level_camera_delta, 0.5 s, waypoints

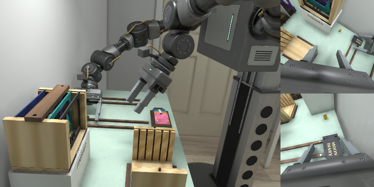R -190 419 762, 0 61 -79, -100 0 0, 88. L 0 272 598, -54 82 -20, -34 0 94, 64. Camera 441, 2 37 93, 100 -6 0

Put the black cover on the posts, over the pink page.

R500500500500500500462 L500500500
